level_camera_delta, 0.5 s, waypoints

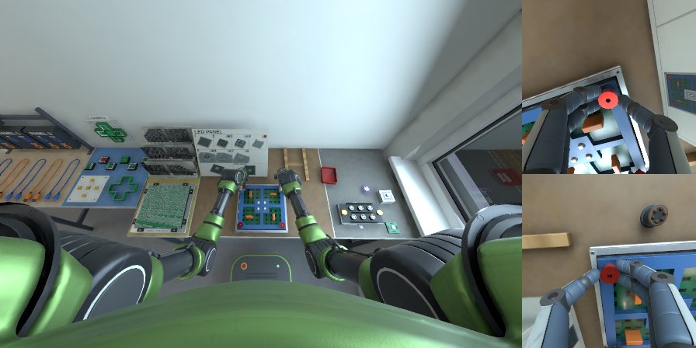R 116 913 440, 0 100 0, 2 0 -100, 22, tips 0 -21 145, 12 18 147, -12 19 147. L -105 912 443, 0 100 0, 43 0 90, 22, tips 0 21 146, 12 -19 146, -12 -18 147. Base. Head 0 60. Camera 1815, 0 87 50, 100 0 0

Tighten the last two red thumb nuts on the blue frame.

R501501500500615500481t500512495i500491497m500491497 L500501499499614500480t500485494i500511497m500511497 B500500500 E500500
